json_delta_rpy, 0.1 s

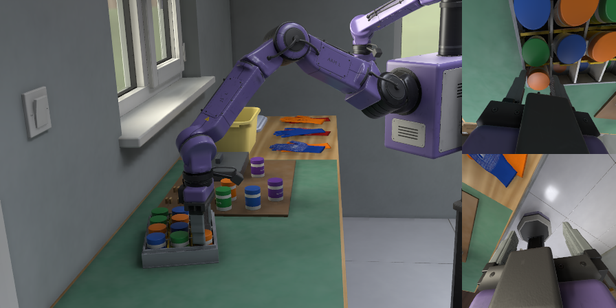R 513 -151 241, 0 0 -100, 0 -100 0, 94. L 153 751 63, 0 0 -100, 70 -71 0, 50. Base. Camera -914 1364 604, 80 -53 -28, -56 -83 -5

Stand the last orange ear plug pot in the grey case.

{"left": {"position": {"x": 5.1, "y": -5.0, "z": 16.9}}}
